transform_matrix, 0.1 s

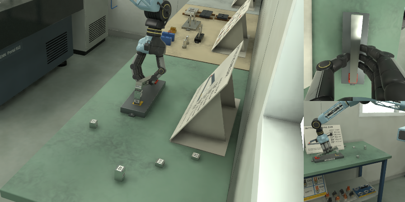R 801 313 84, -10 -27 -96, -93 37 0, 18, tips 0 -21 175, 30 20 178, 0 20 178, -30 20 177. Base. Camera 689 -922 709, 10 86 -51, 99 -7 8
matrix: -0.356 -0.929 -0.104 0.801 -0.888 0.370 -0.274 0.313 0.293 -0.005 -0.956 0.084; gripper: 0.018; thumb: 0.000 -0.021 0.175; index: 0.030 0.020 0.178; middle: 0.000 0.020 0.178; ring: -0.030 0.020 0.177
base: 0.000 0.000 0.000

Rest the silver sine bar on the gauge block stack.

matrix: -0.356 -0.929 -0.104 0.801 -0.888 0.370 -0.274 0.313 0.293 -0.005 -0.956 0.085; gripper: 0.004; thumb: 0.000 -0.020 0.175; index: 0.030 0.019 0.178; middle: 0.000 0.019 0.178; ring: -0.030 0.019 0.177
